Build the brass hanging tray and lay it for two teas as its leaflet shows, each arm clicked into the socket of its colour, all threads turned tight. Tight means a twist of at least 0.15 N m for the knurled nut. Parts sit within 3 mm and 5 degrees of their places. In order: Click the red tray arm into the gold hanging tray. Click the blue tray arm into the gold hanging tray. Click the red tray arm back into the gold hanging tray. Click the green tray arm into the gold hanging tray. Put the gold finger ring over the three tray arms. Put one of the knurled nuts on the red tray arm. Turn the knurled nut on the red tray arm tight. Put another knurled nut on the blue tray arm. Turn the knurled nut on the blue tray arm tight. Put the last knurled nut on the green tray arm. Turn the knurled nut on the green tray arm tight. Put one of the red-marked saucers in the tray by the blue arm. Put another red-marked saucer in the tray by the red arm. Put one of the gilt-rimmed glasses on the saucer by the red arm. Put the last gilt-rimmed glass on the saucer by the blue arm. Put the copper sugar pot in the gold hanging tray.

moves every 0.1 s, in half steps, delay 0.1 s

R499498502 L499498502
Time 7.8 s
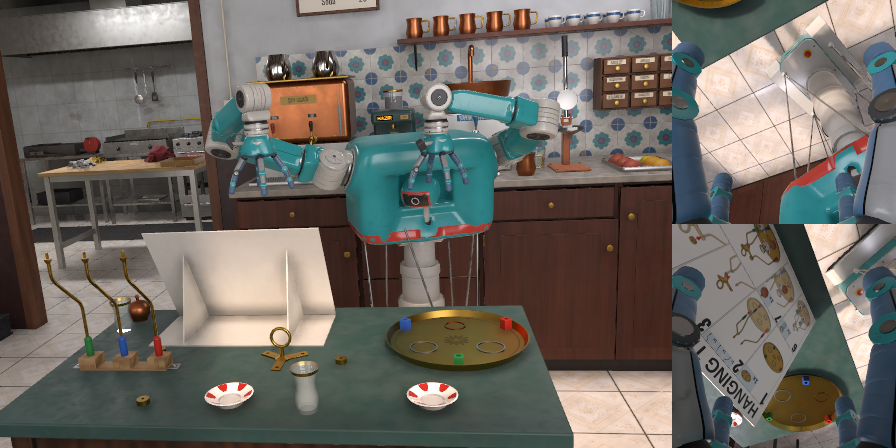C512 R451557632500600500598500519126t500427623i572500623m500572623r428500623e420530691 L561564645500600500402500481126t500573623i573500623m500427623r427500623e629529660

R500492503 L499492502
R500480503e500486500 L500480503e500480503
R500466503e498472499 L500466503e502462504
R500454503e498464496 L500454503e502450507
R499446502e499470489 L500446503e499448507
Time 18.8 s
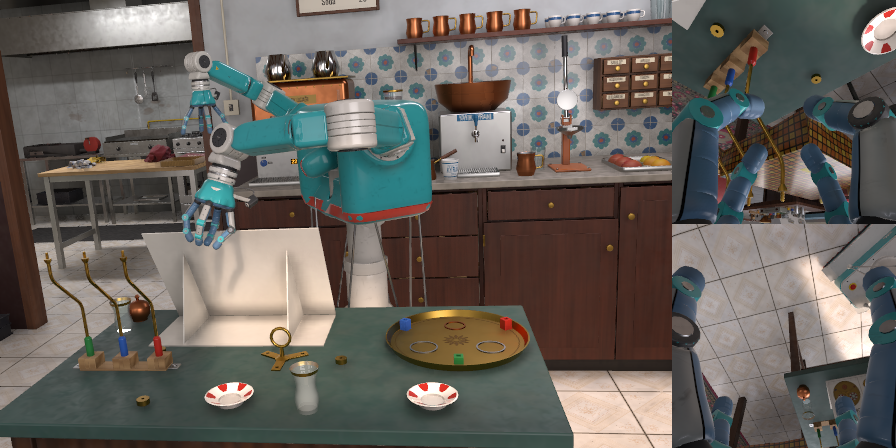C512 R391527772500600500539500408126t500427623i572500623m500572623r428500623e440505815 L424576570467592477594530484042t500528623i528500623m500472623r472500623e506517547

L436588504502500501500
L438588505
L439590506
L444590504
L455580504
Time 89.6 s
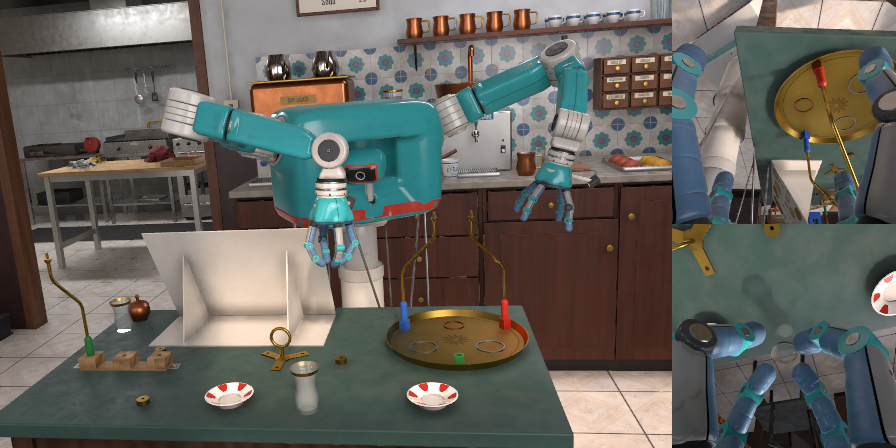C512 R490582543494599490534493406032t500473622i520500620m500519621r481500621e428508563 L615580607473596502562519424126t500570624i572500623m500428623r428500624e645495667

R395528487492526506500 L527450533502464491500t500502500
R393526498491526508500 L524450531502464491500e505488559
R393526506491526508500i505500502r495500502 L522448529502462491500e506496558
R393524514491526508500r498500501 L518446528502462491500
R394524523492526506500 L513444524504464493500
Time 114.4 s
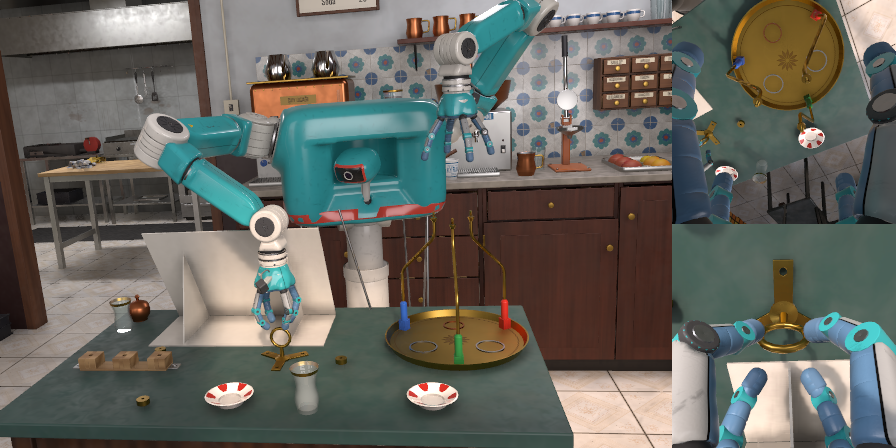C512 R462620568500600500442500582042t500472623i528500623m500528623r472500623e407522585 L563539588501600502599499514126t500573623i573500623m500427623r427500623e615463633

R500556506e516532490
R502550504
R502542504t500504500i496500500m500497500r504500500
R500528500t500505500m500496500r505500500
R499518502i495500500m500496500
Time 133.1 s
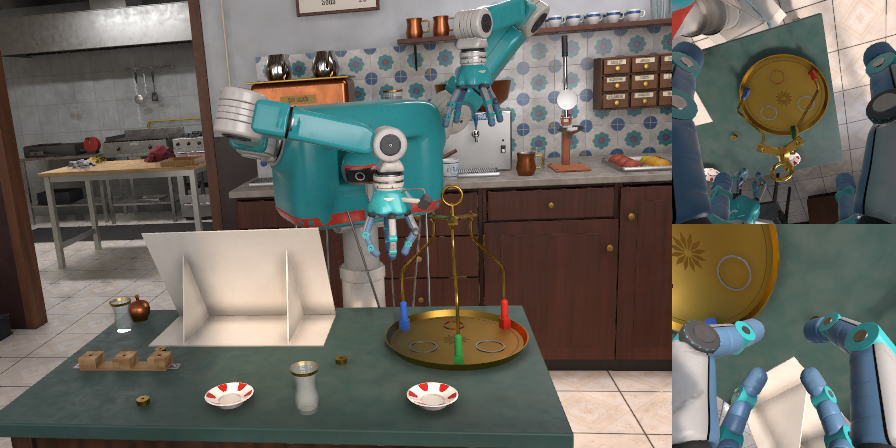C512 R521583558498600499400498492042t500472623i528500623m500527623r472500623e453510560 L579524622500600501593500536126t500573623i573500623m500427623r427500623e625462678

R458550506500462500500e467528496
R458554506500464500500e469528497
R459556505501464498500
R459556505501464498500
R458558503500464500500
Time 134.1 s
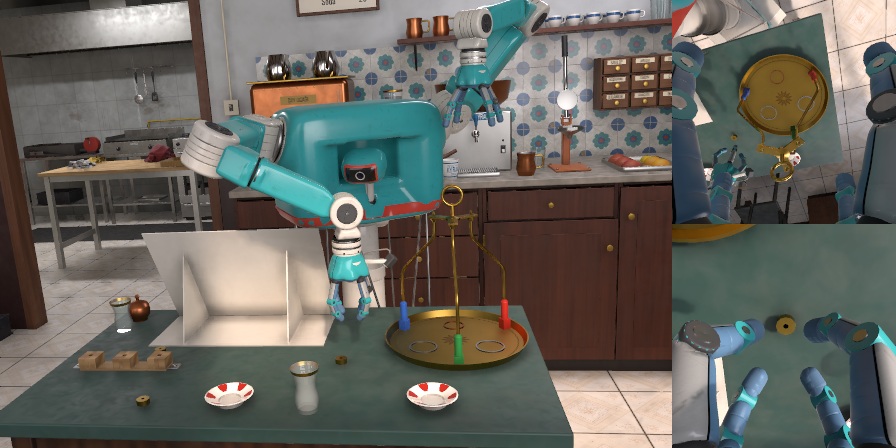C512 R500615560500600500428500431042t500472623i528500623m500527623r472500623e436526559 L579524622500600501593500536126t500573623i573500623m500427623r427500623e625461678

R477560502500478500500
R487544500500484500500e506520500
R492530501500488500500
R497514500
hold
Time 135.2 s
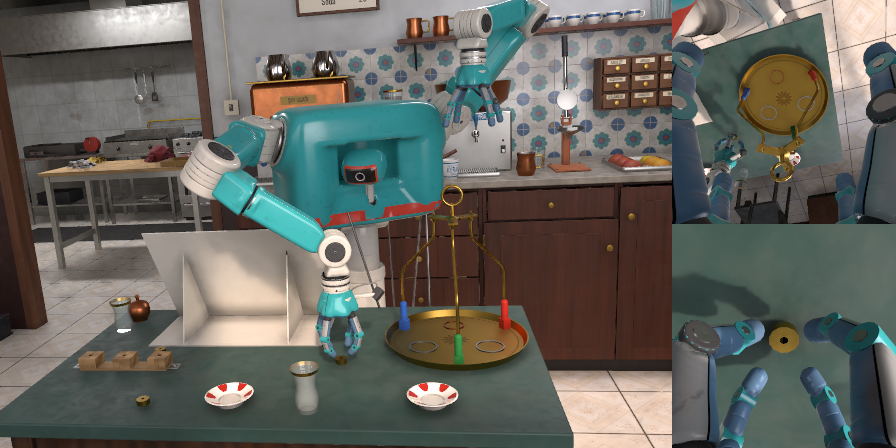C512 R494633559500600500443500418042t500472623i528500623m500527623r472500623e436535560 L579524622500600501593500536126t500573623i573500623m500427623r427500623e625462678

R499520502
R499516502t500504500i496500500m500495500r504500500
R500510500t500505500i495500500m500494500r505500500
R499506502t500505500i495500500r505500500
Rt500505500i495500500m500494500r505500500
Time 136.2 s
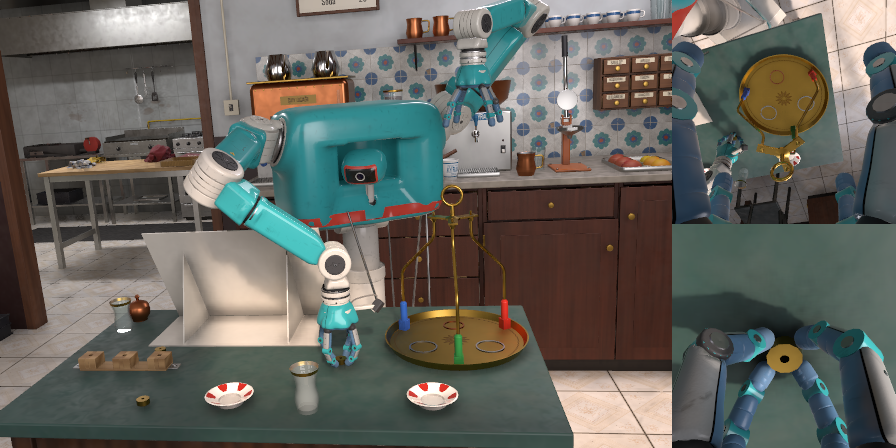C512 R494638559500600500443500418022t500482624i519500624m500517624r482500623e437539560 L579524622500600501593500536126t500573623i573500623m500427623r427500623e625462678

Rt500503499i497500499m500496498r502500499
Rt500507497i491500496m500490495r507500496
R502494501t500512495i484500492m500484492r512500493
R502486501t500510495i486500493m500485493
R500472500m500486494r511500495
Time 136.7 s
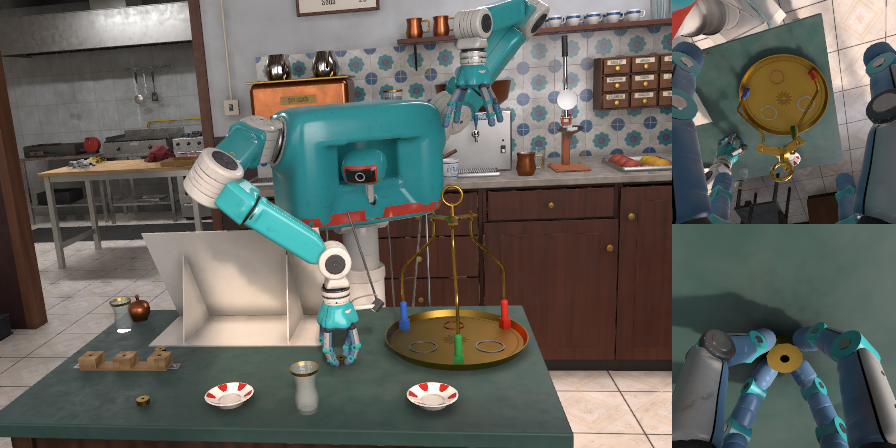C512 R494638559500600500443500418020t500483623i518500623m500516623r484500623e437539560 L579524622500600501593500536126t500573623i573500623m500427623r427500623e625462678

R500462500i487500494
R500458500
R499460502
R499472502t500510496i486500494m500485493
Ri486500493r512500494
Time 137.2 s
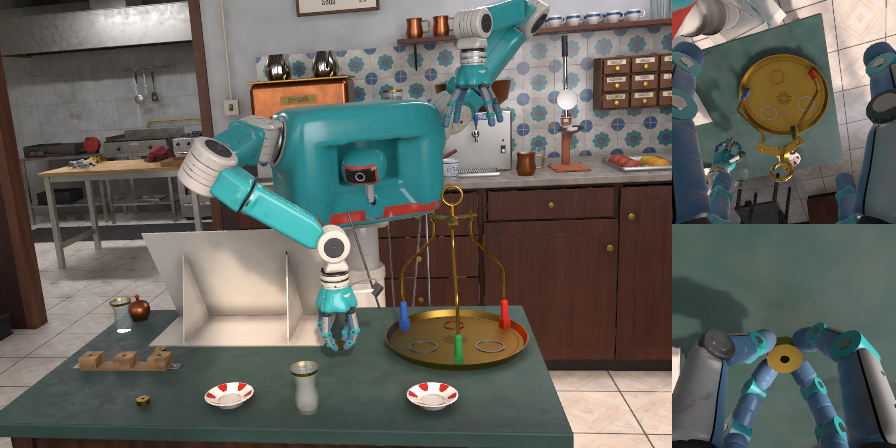C512 R494629559500600500443500418019t500483623i518500623m500516624r484500623e435534560 L579524622500600501593500536126t500573623i573500623m500427623r427500623e625462678

Rm500485492
Rt500511495i485500493
R500496503m501484492r513500494 L500502500t500496500i495500500m500504500r504500500
R497480516500494500500 L504520495499502502500t500488500i487500500m500512500r512500500
R498460530500486500500t500512494i484500492r514500493 L510544488496504502500i488500500
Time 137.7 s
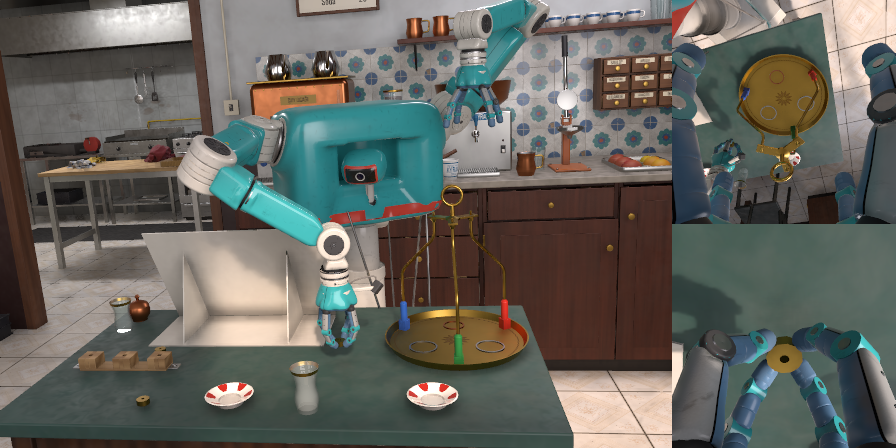C512 R494628560500600500443500418019t500483623i517500623m500515624r484500623e434533560 L579525622500600501593500536126t500570624i570500623m500430624r430500624e625462678

R509442542500478500500m501483491 L518568482490510505500t500490499i489500499m500510499r510500499
R525428548500472500500 L522584477486516507500t500494499i488500500m500510499r510500499
R538424548499468502500i483500492m501483491 L524592475482520508500t500494500i488500500m500511500r511500500
R543428545502466501500t500512494m501482491r515500493e541454495 L522590474481522510500t500495500i487500500m500512500r512500500e533536483
R543432542502466501500i483499491m501482491r515499492 L522588474482522511500t500494500i488500500m500512500r512500500e534538485
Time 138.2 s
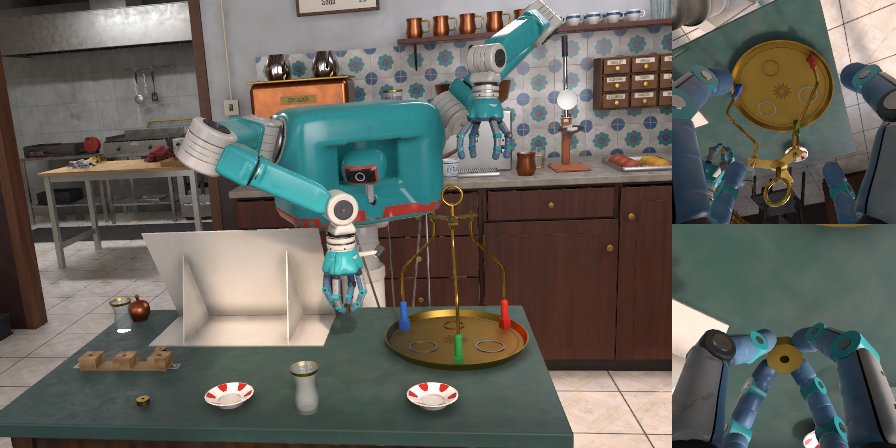C512 R499612571500600499465499406019t500483623i517500623m500515624r485500623e436524559 L585546616493599491597509523095t500556623i551500623m500448623r447500623e632469674

R544434540500466500500t500513494m501482490 L521584476481524513500t500493500i488500500m500512500r512500500e534544485
R543438539500464500500 L521584476483524514500t500492500i488500500m500512500r512500500
R544440538500464500500 L521582476481524516500t500491500i488500500m500512500r512500500
R543440536500464500500 L521582476481524516500t500491500i489500500m500512500r512500500
R540442537500464500500 L522582477481524516500t500489500i495500500m500505500r505500500
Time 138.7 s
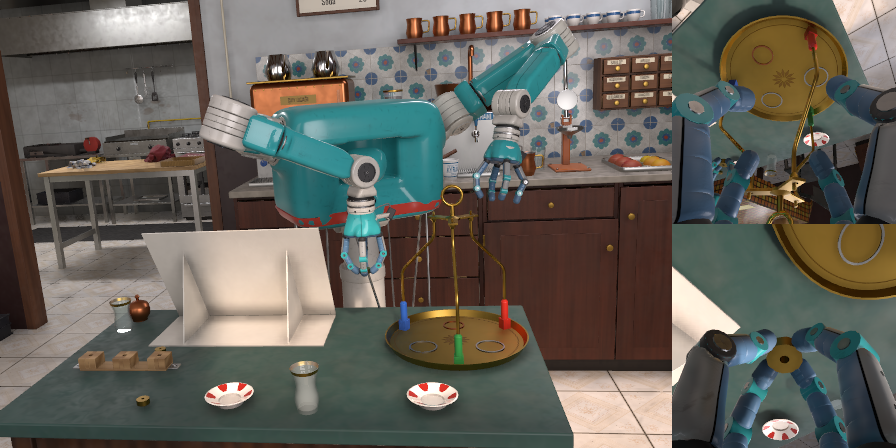C512 R510595581500600500497499400019t500483623i517500623m500515624r485500623e447513559 L590570608477595478597523498067t500545623i534500623m500465623r464500623e641481670

R538442535500464500500 L522582477484524515500t500488500i496500500m500505500r505500500
R538442535500464500500 L521584476486524517500t500488500m500504500r504500500
R541444535500464500500 L521586473486522517500t500496499i492500498m500509498r509500498
R541444532502464501500 L521588473486522517500t500486495i477500490m500524490r524500490
R541444532501464498500 L516592475489522517500t500496499i496500499m500505499r505500499
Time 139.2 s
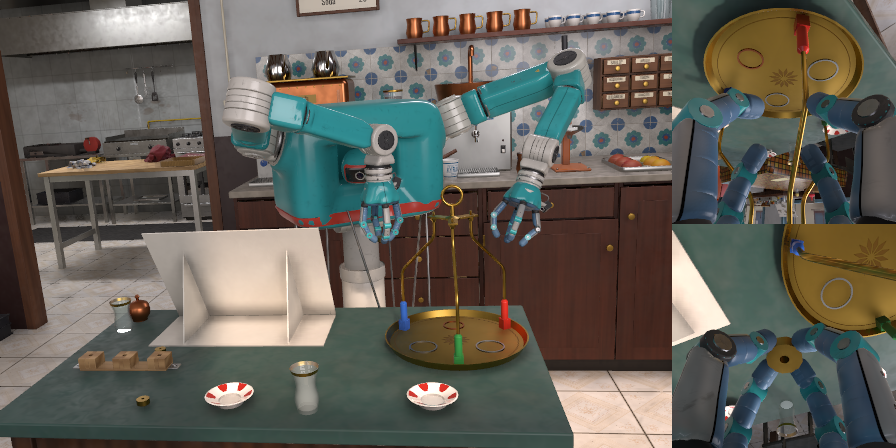C512 R521581591499600499530499405019t500483623i517500623m500515624r485500623e458505561 L595594601458587473590536474042t500530623i525500622m500475622r474500622e649501665

R541444532501466498500 L512592476490520515500t500487496i487500495m500513495r513500495
R543444529500466500500 L504582480491516513500t500504503i513500505m500487505r488500505
R546444526500464500500 L499568483494512510500i511500504r489500504
R547444525500464500500 L492548488496508505500t500507503
R550446519500464500500e544478522 L488530492
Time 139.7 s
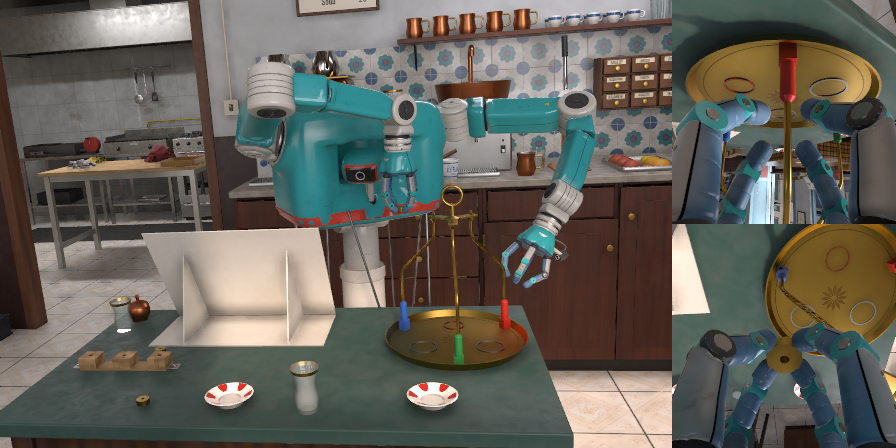C512 R533566598500600500560500420019t500483623i517500623m500515624r485500623e468499565 L596616596443579475579544458037t500526623i524500622m500476623r476500622e652527661

R553446511500464500500 L493514496
R559448505500464500500
R565452495498466499500
R568456485498466499500
R570464473500466500500
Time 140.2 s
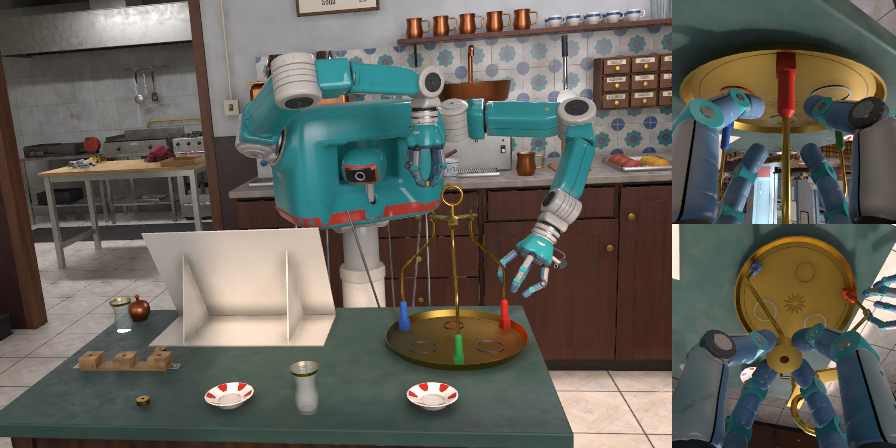C512 R549553599500600499582500443019t500483623i517500623m500515624r485500623e481495571 L595619595443579476579544457042t500528623i527500623m500472623r473500623e651531659

R572476462500466500500
R571496450498466499500
R562516445498468499500
R540536453498474499500
R519548466498482499500i483499492m501482491r515499492
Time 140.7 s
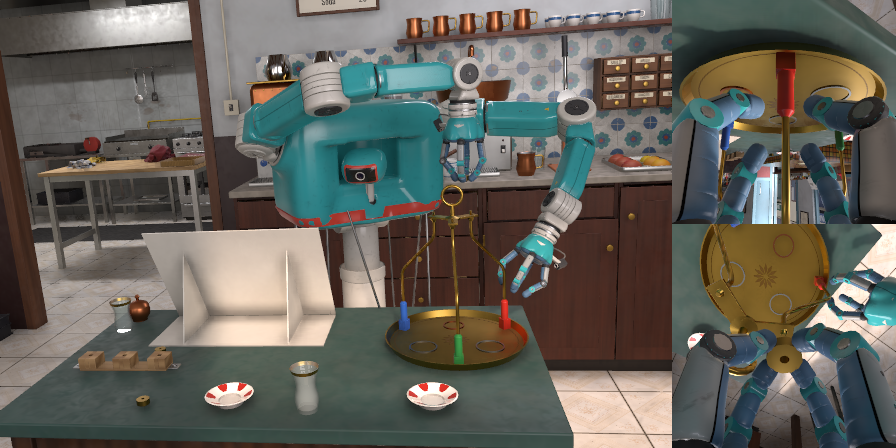C512 R567552587499600499596500470019t500483623i517500623m500515624r485500623e494500577 L595619595443579475579544457042t500528623i527500623m500472623r473500623e651531659

R503544481498490499500
R497532492
R497516497
Ri483499491m501482490r515499492 L499498502
Ri483499491m501482490r515499492
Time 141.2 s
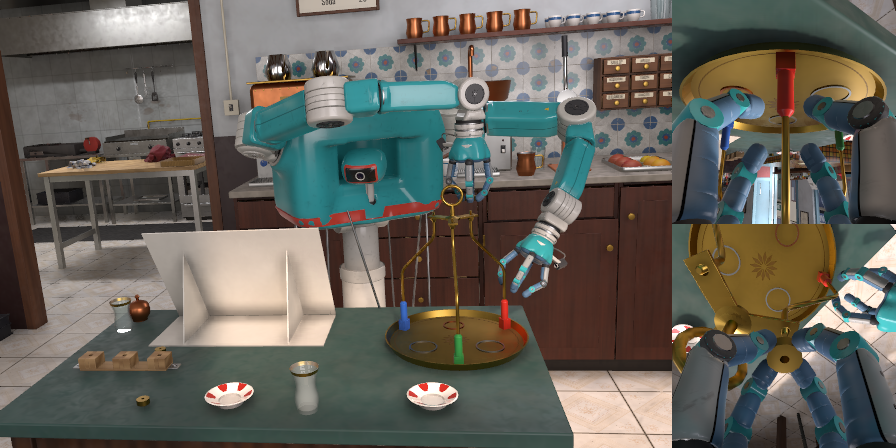C512 R568561583500600499597500477019t500483623i517500623m500515624r485500623e496507576 L595619595443579475579544457042t500528623i527500623m500472623r473500623e651531659

Ri483499491m501482490r515499492
Ri483499491m501482490r515499492 L499500502
R500500503i483499491m501482490r515499492 L493510496
R500504503i483499491m501482490r515499492 L485522493500502500500
R500506503502500501500i483499491m501482490r515499492 L481530492
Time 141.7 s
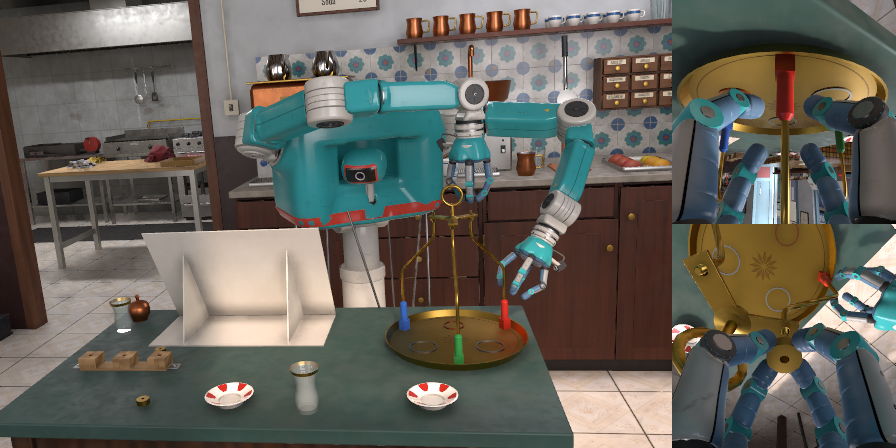C512 R568561583500600499597500477019t500483623i517500623m500515624r485500623e496507576 L594621594443579476579544457042t500528623i527500623m500472623r473500623e651532658

R499506502i483499491m501482490r515499492 L481530492
R499506502i483499491m501482490r515499492 L481528494501500498500
R499506502i483499491m501482491r515499492 L481522494t500495500i496500500m500505500r505500500
R500506503i483499491m501482491r515499492 L487514494i495500500
R500504503i483499491m501482491r515499492 L491510498t500495500i495500500m500506500r506500500
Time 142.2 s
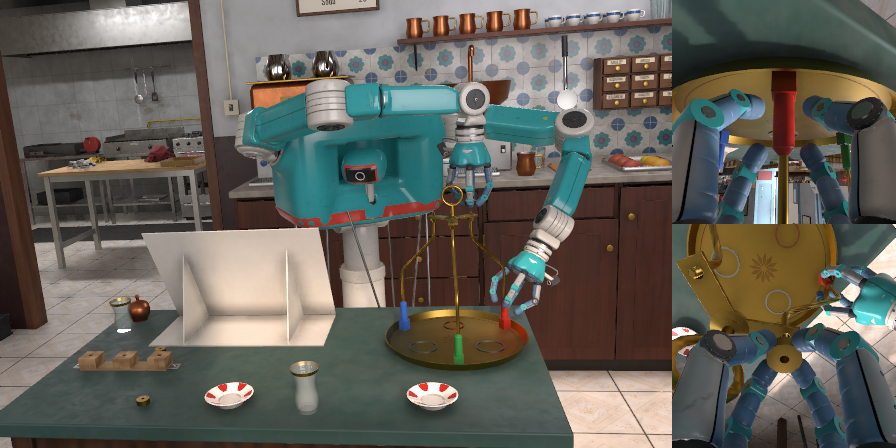C512 R568564583500600499597500477019t500483623i517500623m500515624r485500623e496508576 L589628592443579477579544457038t500525623i526500623m500474623r474500623e648537652

R500502503t500513493i483499491m501482490r515499492 Lt500495500i495500500m500506500r506500500
R499500502i483499491m501482490r515499492 Lt500495500i495500500m500506500r506500500
R499500502i483499491m501482490r515499492 Lt500495500i495500500m500506500r506500500
Ri483499491m501482490r515499492 Lt500495500i495500500m500506500r506500500
Ri483499491m501482490r515499492 Lt500495500i494500500m500506500r506500500
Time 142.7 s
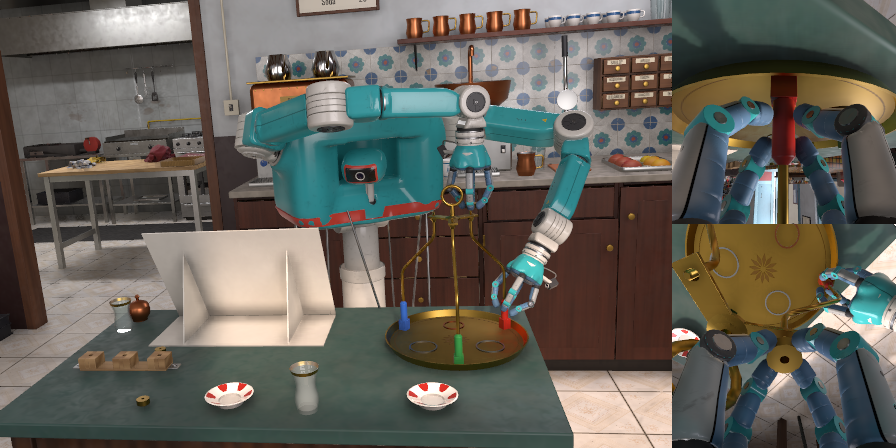C512 R568565583500600500597500477019t500484623i517500623m500515624r485500623e496509576 L589630592444579477579543457022t500518623i519500623m500482624r483500624e647539651

Ri483499491m501482490r515499492 Lt500495500i494500500m500506500r506500500
Ri483499491m501482490r515499492 Lt500499500i494500500m500506500r506500500
Ri483499491m501482490r515499492 Lt500497498i496500498m500504498r504500498
Ri483499491m501482490r515499492 Lt500492495i488500493m500512493r512500493
Ri483499491m502482490r515499492 L497502500t500483491i478500486m500522485r522500485
Ri483499491m502482490r515499492 L499504502t500477485i468500476m500531475r531500475
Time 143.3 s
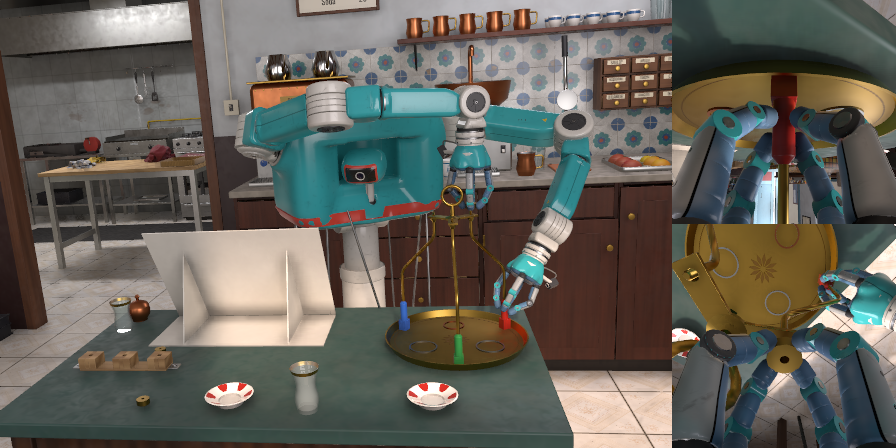C512 R568565583500600500597500477019t500484623i517500623m500515624r485500623e496509576 L589630592444579477579543457015t500515623i515500624m500487624r487500624e647539651

Ri483499491m502482490r515499492 L499508502t500477484i467500475m500532474r532500474
Ri483499491m502482490r515499492 Lt500477485m500531475
Ri483499491m502482490r515499492
Ri483499491m502482490r515499492
Ri483499491m502482490r515499492
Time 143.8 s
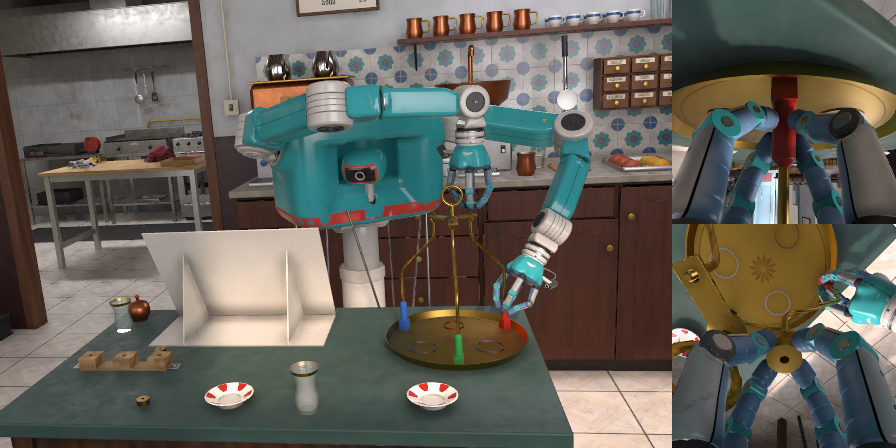C512 R568565583500600499597500477019t500484623i517500623m500515624r485500623e496509576 L589630592444580477579543457012t500513622i515500623m500488623r488500623e647539651

Ri483499491m502482490r515499492
Ri483499491m502482490r515499492
Ri483499491m502482490r515499492
Ri483499491m502482491r515499492
R501500498501498498500i483499491m502482491r515499492
R501502498i483499491m502482490r515499492
R501502498i483499491m502482490r515499492
R500504500i483499491m502482490r515499492
R500504500i483499491m502482490r515499492
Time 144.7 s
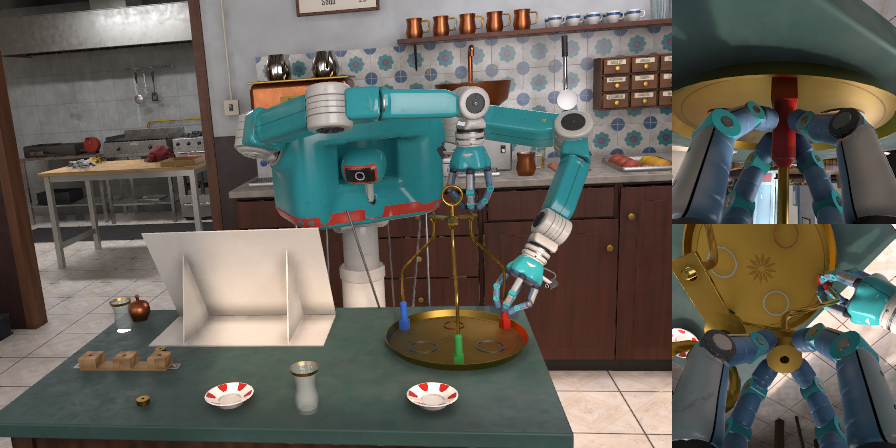C512 R568566583500600500597500478019t500484623i517500623m500516624r485500623e496510575 L589630592444580477579543457012t500513622i515500623m500488623r488500623e647539650

R500504500i483499491m502482490r515499492
R500506500i483499491m502482491r515499492
R500504500i483499491m502482491r515499492
Ri483499491m502482490r515499492
R503500500i483499491m502482490r515499492
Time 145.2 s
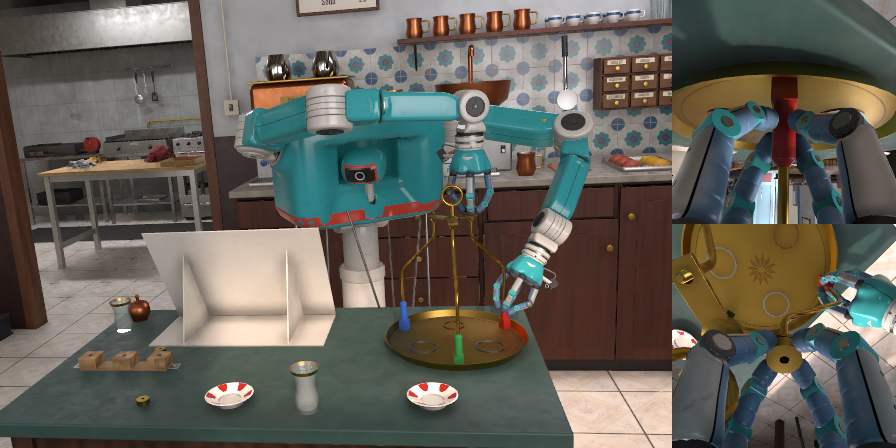C512 R568567583500600500597500478019t500483623i517500623m500515624r485500623e496511575 L589630592444580477579543457012t500513622i515500623m500488623r488500623e647539650

Ri483499491m502482490r515499492
R500498500i483499492m502483491r515499492
Ri484499492m502483491r515499492
Ri483499492m502482491r515499492
Ri483499491m502482491r515499492
Ri483499491m502482491r515499492
Ri483499491m502482491r515499492
Ri483499491m502482491r515499492
R503498500500512500500i483499491m502482491r515499492
R503498500500526500500t500511494i485499492m502484492r514499493
R502498501500524500500t500505498i493499497m501493497r506499497
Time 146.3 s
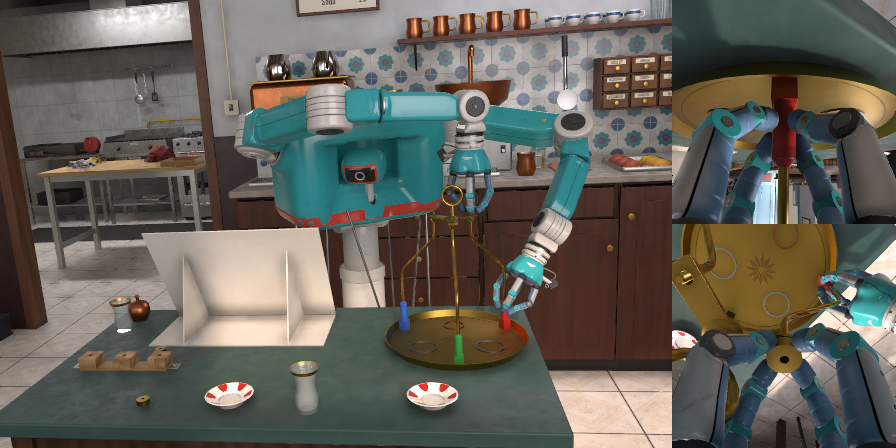C512 R568567583500600500597500474019t500483623i517500623m500515624r485500623e496510575 L589630592444580477579543457012t500513622i515500623m500488623r488500623e647539650

R502498501500512500500t500499500i501500500m500501500r499500500
R502500501499500504500t500498500i502500500m500502500r498500500
R502502501497488510500t500498500i503500500m500503500r498500500
R502502504495484515500t500497500i504500500m500504500r497500500 Lt500478486i467501476m501531476r532501474
R502502504495482515500t500499500i501500500r498500500
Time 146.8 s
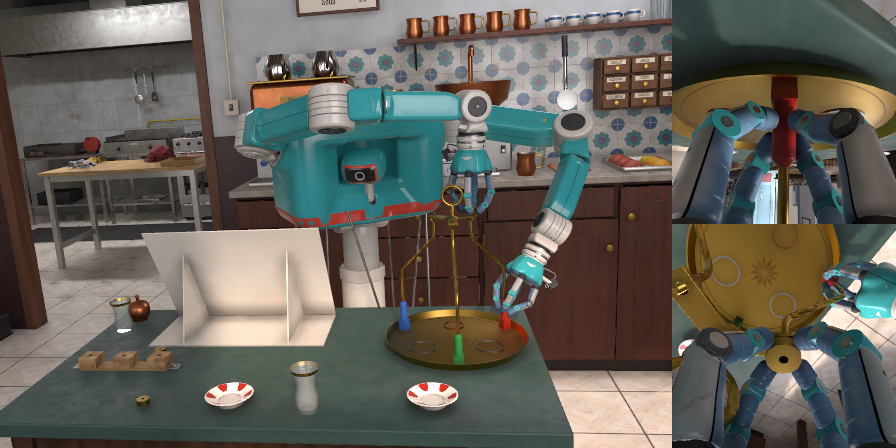C512 R568567583497600499595503468023t500481623i519500623m500517624r482500623e498510577 L589630592444580477579543457012t500513622i515500623m500488623r488500623e647539650

R500502503497478510500t500497500i503500500m500505500r496500500 Li467501476m501531476r532501474
R500500500500470506500 Li467501476m501531476r532501474
R500498500503466503500 Li467501476m501531476r532501474
R500498500504466501500 Li467501475m501531476r532501474
R499500502504468501500e499536492 Li467501475m501531476r532501474
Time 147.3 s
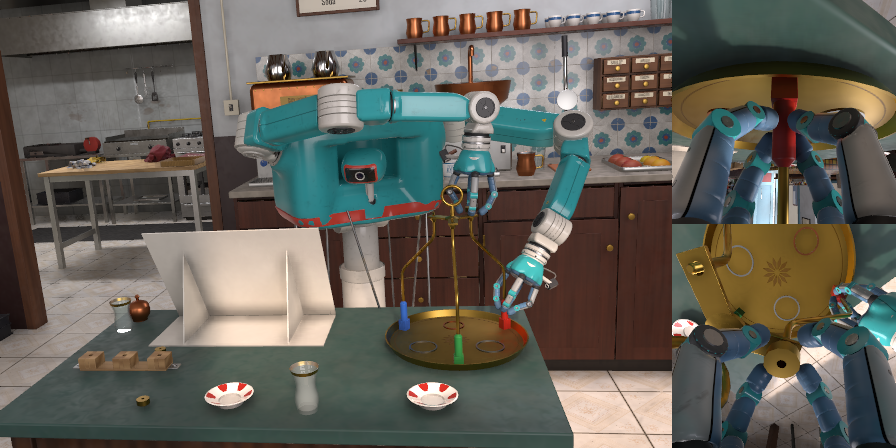C512 R568568584489599496599510490032t500477624i522500623m500523624r478500623e502511580 L589630592444580477579543457012t500513622i515500623m500488623r488500623e647539650

R498498499502478501500m500500499e499564489 Li467501476m501531476r532501474
Li467501476m501531476r532501474
Li467501476m502531476r532501474
R500498500500500500500 Li467501476m502531476r532501474
Li467501476m502531476r532501474
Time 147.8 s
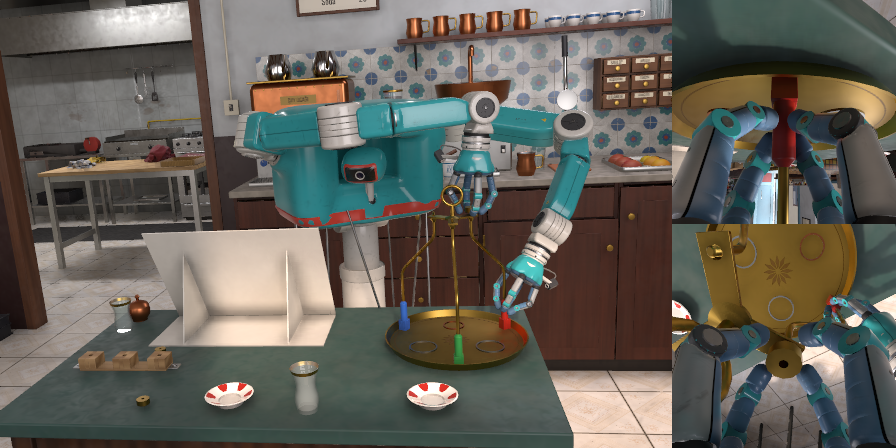C512 R568568583489599495599511507033t500477624i523500623m500523623r477500623e502519578 L589630592444580477579543457012t500513622i515500623m500488623r488500623e647539650

Li467501476m502531476r532501474
Li467501476m502531476r532501474
Li467501476m502531476r532501474
R500500500e498514499 Li467501475m502531475r532501473
Re503516500 Li467501475m502531475r532501473
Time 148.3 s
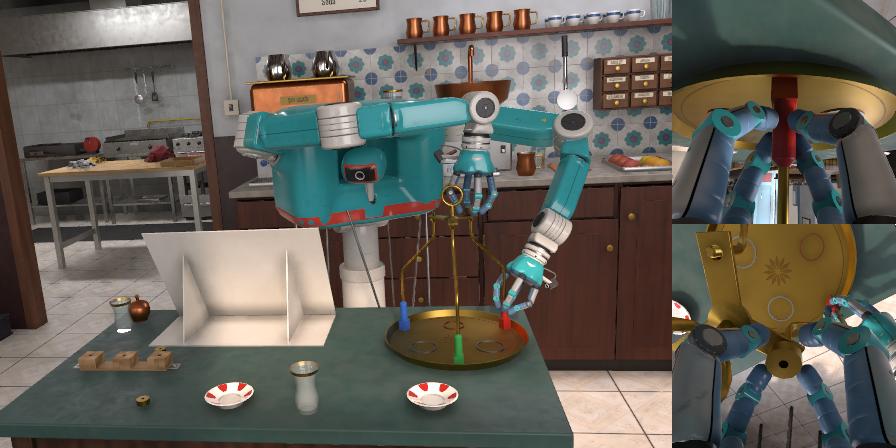C512 R568568583490599496599511507033t500477624i523500623m500523623r477500623e502519578 L588630592444580477579543457012t500513622i515500623m500488623r488500623e647539650

R500500500 Li467501476m502531476r532501474
Li467501476m502531476r532501474
Li467501476m502531476r532501474
R500496500500502500500t500499500i501500500m500501500r499500500 Li467501476m502531476r532501474
R503492503498512499500 Li467501476m502531476r532501474
R503486505497524497500 Li467502476m502531476r532501474
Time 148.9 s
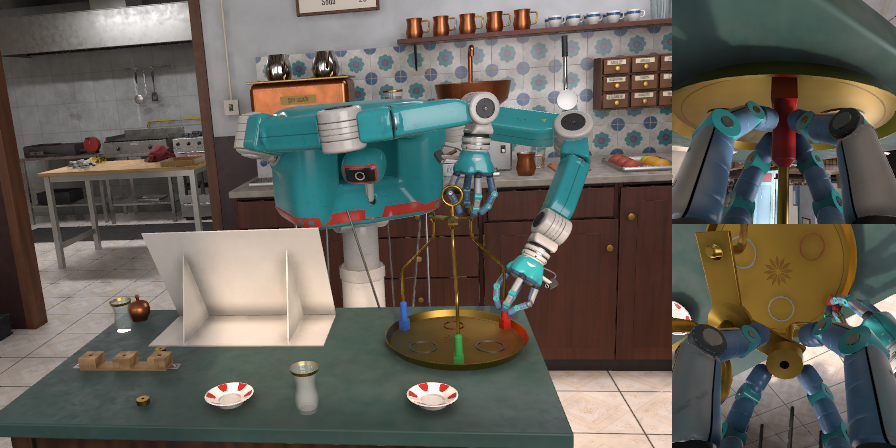C512 R568568583490599496599511505033t500477624i523500623m500523623r477500623e502521578 L589630592444580477579543457012t500513622i515500623m500488623r488500623e647539650

R506478505497538497500 Li467502475m502531475r532502473
R507468504496548499500 Li467502475m502531475r532502473
R512458505496548499500 Lt501479487i467502475m502531476r532502474
R512452508496544499500e511458518 Lt501479487i467502475m502531476r532502474
R509458505494560498500 Lt501479487i467502475m502531476r532502474
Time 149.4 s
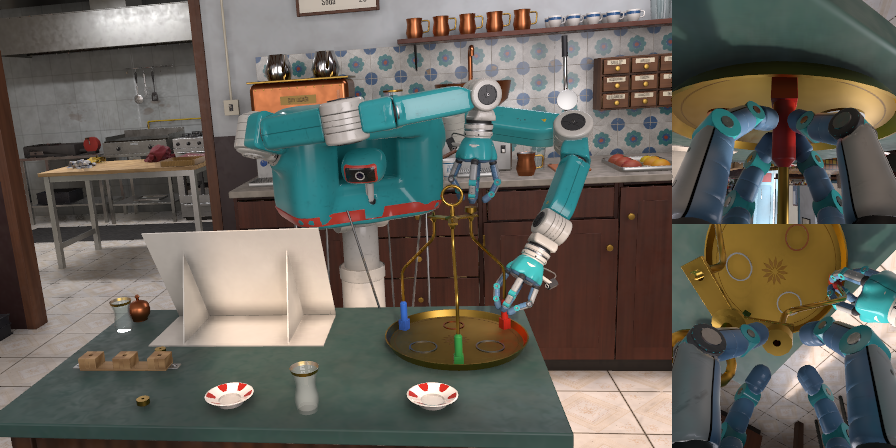C512 R570560585490599496594508468034t500476624i524500623m500524623r477500623e504517580 L588630592444580477579543457012t500513622i515500623m500488623r488500623e647539650

R504466501491582498500 Lt501479487i467502475m502531476r532502474
R503480500490596497500 Li467502475m502531475r532502473
R502490501490600497500 Lt501479487i467502475m502531476r532502474
R500498500490598497500 Lt501479487i467502475m502531476r532502474
R498504499491594498500 Lt501479487i467502475m502531476r532502474
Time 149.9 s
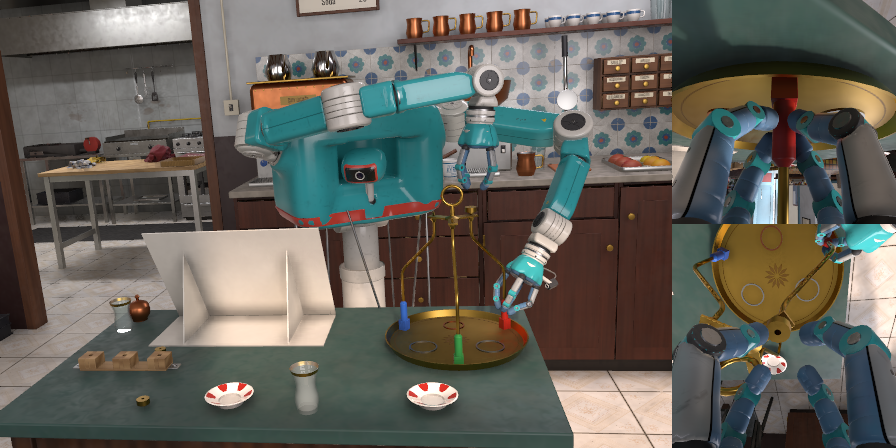C512 R571555585490599496543501410034t500476624i524500623m500524623r477500623e505510583 L588630592444580477579543457012t500513622i515500623m500488623r488500623e647539650

R496514499491586498500 Lt501479487i467502475m502531476r532502474
R494524498493574496500 Lt501479487i467502475m502531476r532502474
R493530496494552498500 Lt501479487i467502475m502531476r532502474
R490530497497532500500 Lt501479487i467502475m502531476r532502474
R493522496498514499500 Lt501479487i467502475m502531476r532502474
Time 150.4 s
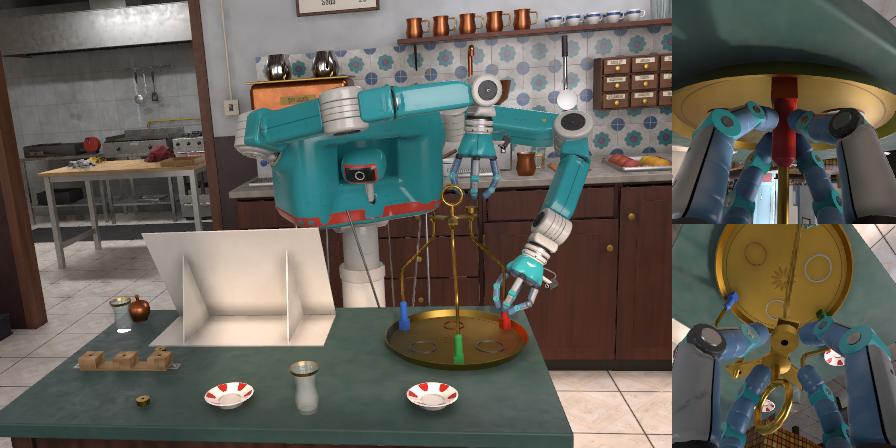C512 R570560584490599496480494402034t500476624i524500623m500524623r477500623e503512581 L588630592444580477579543457012t500513622i515500623m500488623r488500623e647539650

R494512498 Lt501479487i467502475m502531476r532502474
R496504499500500500500 Lt501479487i467502475m503531476r532502474
Lt501479487i467502475m503531476r532502474
Lt501479487i467502475m503531476r532502474
Lt501479487i467502475m503531476r532502474
R500500500 Lt501479487i467502475m503531476r532502474
R501506498 Lt501479487i467502475m503531476r532502474
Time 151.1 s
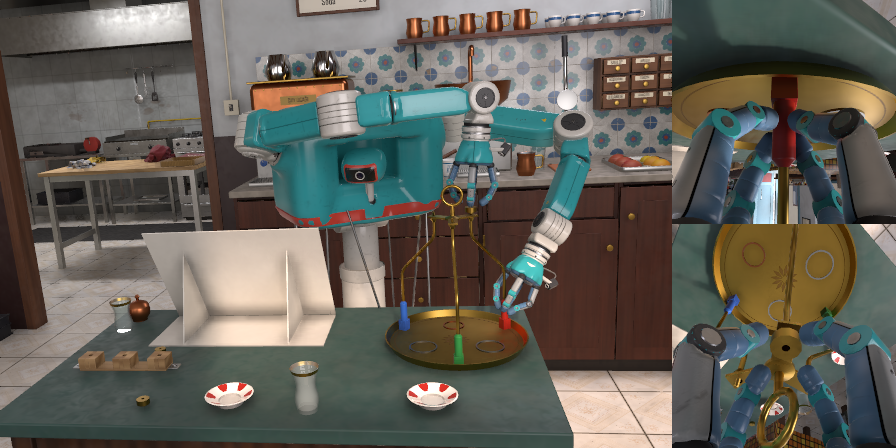C512 R569563584490599496476494403034t500476624i524500623m500524623r477500623e502514579 L588630592444580477579543457012t500513622i515500623m500488623r488500623e647539650

R500512497 Lt501479487i467502475m503531476r532502474
R497516497 Lt501479487i467502475m503531476r532502474
R497516497 Lt501479487i467502475m503531476r532502474
R498512499 Lt501479487i467502475m503531476r532502474
R500508500t500501500m500499500 Lt501479487i467502475m503531476r532502474
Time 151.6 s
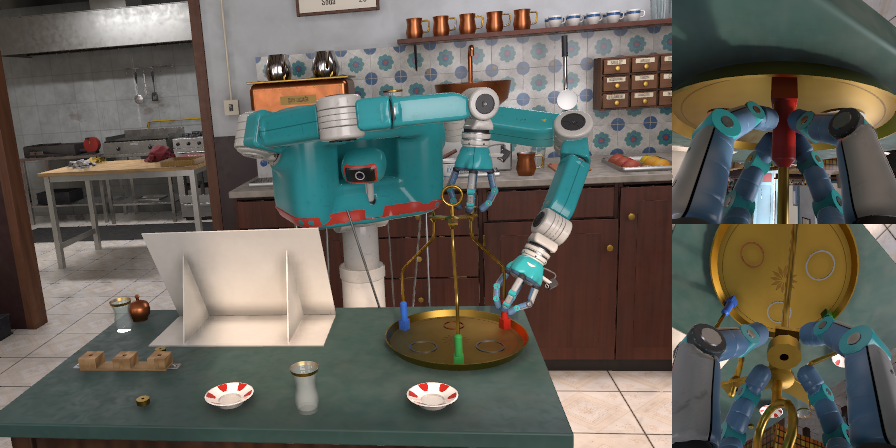C512 R568567583490599496476494403034t500476624i524500623m500524623r477500623e501516578 L588630592444580477579543457012t500513622i515500623m500488623r488500623e647539650

Lt501479487i467502475m503531476r532502474
R502500501500494500500t500502500i498500500r501500500 Lt501479487i467502475m503531476r532502474
R502500501504456501500t500501500i499500500 Lt501479487i467502475m503531476r532502474
R500500500507422504500t500505500i495500500m500497500r504500500 Lt501479487i467502475m503531476r532502474
R500498500506442502500t500506500i494500500m500496500r505500500 Lt501479487i467502475m503531476r532502474
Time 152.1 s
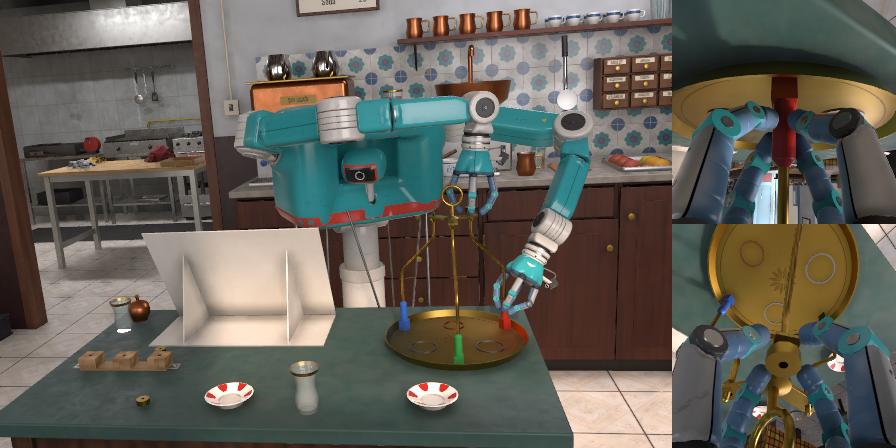C512 R568568583490599496489495401032t500478623i523500623m500523623r477500623e502516578 L588630592444580477579543457012t500513622i515500623m500488623r488500623e647539650

R500498500502486501500t500506500m500496500r505500500 Lt501479487i467502475m503531476r532502474
R500498500496540499500i496500500m500495500r505500500 Lt501479487i467502475m503531476r532502474
R500498500491584498500t500502499i498500499m500499500r501500499 Lt501479487i467502474m503531476r532502473
R500498500490604497500t500506497i492500496m500494497r506500497 Lt501479487i467502474m503531476r532502473
R500498500490600497500m500494497r507500497 Lt501479487i467502474m503531476r532502473
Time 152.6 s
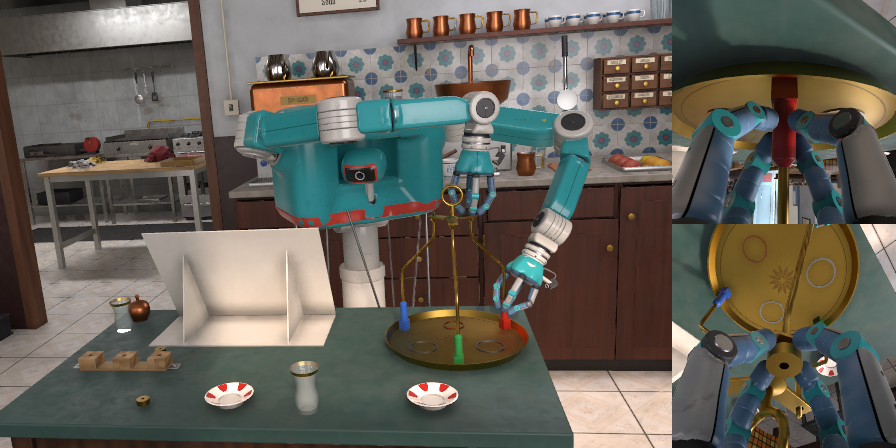C512 R568568584489599496484494401022t500483624i518500624m500519623r482500623e502516579 L588630592444580477579543457012t500513622i515500623m500488623r488500623e647539650

R500496500494562498500t500501500i498500500m500498500r502500500 Lt501479487i467502475m503530476r532502474
R498496499498514499500t500498501i502500501m500502501r498500501 Lt501479487i467502475m503530476r532502474
R498496499504460501500t500497501i503500501m500503501r497500501 Lt501479487i467502475m503530476r532502474
R500498500507418504500t500496500i504500500m500504500r496500500 Lt501479487i467502474m503530476r532502473
R502498501510398503500t500495500i505500500m500505500r495500500 Lt501479487i467502474m503530476r532502473
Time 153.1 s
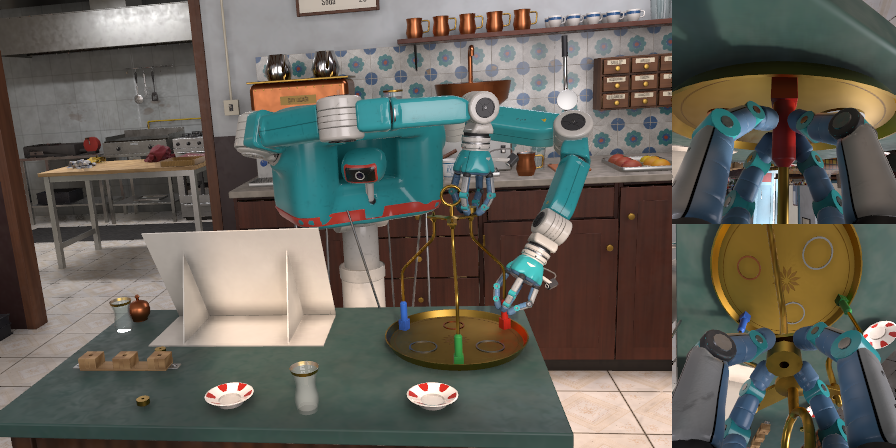C512 R568568583490599496452492413024t500482624i519500624m500519623r482500623e501516578 L588630592444580477579543457012t500513622i515500623m500488623r488500623e647539650

R502498501510400503500t500504499i496500499m500495500r504500500 Lt501479488i467502475m503530477r532502474
R500498500506438502500t500507498i492500497m500493498r507500498 Lt501479488i467502475m503530477r532502474
R500500500502486501500t500505499i495500499m500497500r504500500 Lt501479487i467502475m503530477r532502474
R500498500496540499500t500502499i497500499m500497499r503500499 Lt501479487i467502475m503530477r532502474
R500498500493582496500t500506497i492500496m500492496r509500496 Lt501479487i467502475m503530477r532502474
